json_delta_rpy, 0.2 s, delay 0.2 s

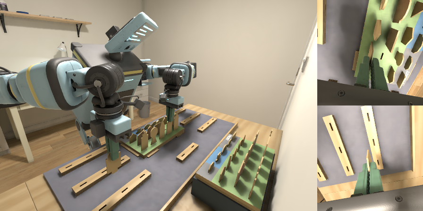R 568 -318 161, 0 0 -100, 100 1 0, 2. L 483 54 111, 0 0 -100, -100 -1 0, 6. Base. Camera 885 -500 444, -61 71 -36, 75 66 3

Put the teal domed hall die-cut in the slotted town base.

{"right": {"position": {"x": -14.0, "y": 42.7, "z": 8.7}, "grip": 0.00}, "left": {"position": {"x": -0.5, "y": 1.4, "z": 17.1}, "grip": 0.07}}
